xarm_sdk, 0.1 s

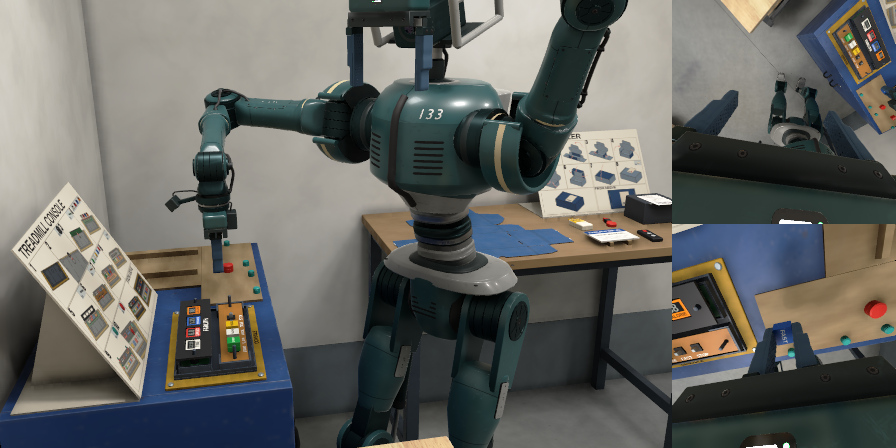R 359 -307 980, 0 0 -100, -57 -82 0, 21. L 379 172 1385, 0 0 -100, 0 -100 0, 110. Base. Camera 1129 798 1472, -68 -67 -30, -70 72 -2
right.set_servo_cartesian([359.0, -307.5, 979.5, 179.8, -0.1, -35.0])
right.set_gripper_position(165)
left.set_servo_cartesian([379.2, 172.4, 1384.9, -180.0, 0.0, 0.0])
left.set_gripper_position(850)
base.move(0.0, 0.0, 0.0)

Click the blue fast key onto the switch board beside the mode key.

right.set_servo_cartesian([379.1, -273.5, 980.5, 180.5, -0.2, -16.5])
right.set_gripper_position(3)
left.set_servo_cartesian([379.1, 172.2, 1385.3, -180.0, 0.0, 0.0])
